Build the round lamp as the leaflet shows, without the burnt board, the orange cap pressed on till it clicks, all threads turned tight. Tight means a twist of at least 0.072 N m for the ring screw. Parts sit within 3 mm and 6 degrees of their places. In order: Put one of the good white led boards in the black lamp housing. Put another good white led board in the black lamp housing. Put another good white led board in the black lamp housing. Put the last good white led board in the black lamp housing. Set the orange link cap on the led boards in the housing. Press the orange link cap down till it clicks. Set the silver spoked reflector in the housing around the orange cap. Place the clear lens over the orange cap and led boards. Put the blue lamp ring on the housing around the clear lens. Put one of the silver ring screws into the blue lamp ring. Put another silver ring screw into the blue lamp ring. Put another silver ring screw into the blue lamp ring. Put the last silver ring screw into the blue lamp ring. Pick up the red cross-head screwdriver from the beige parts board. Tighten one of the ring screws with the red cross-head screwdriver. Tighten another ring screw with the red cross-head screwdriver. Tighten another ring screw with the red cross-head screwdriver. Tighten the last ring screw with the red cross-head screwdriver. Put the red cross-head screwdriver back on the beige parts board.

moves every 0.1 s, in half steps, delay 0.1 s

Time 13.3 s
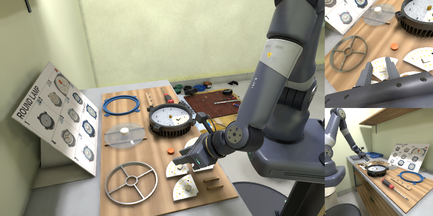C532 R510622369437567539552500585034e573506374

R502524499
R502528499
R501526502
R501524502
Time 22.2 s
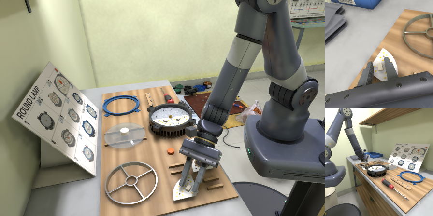C532 R516630346461567436414500552029e558508391

hold
R501498502500500500471
hold
hold
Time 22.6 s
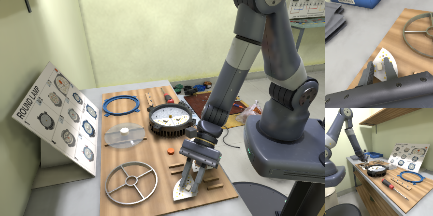C532 R516630346461567436414500552017e558508391

hold
hold
hold
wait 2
R500484504501500497500
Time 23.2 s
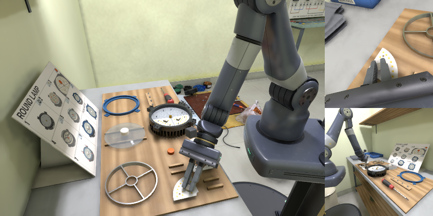C532 R516630346461567436414500552011e558508391

R498468511500504496500
R491460539504518491500
R483460570508532486500
R475466602511546484500
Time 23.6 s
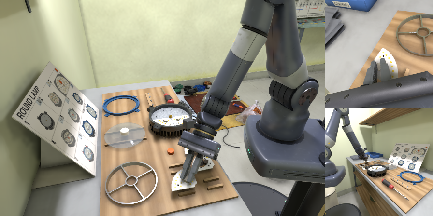C532 R514623354459571443422504562011e568502397

R470474621512556485500
R470474631511562488500
R471470633510564494500
R475466632509564499500
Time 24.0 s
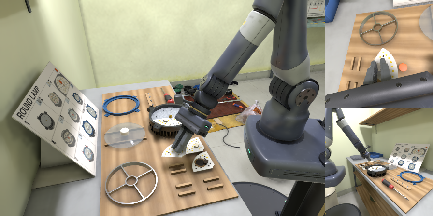C532 R507617381446579470456504590011e579496405

R481462631508564505500
R488456633507564507500
R498456631505564508500
R510458631505564508500
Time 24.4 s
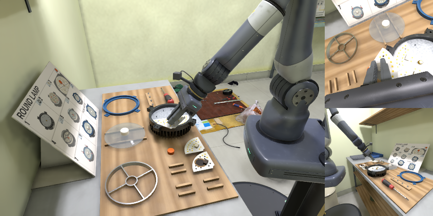C532 R504608409436577502501499600011e590493409

R518466629506564510500
R525482617508558509500
R525498603508550509500
R520518580508538509500
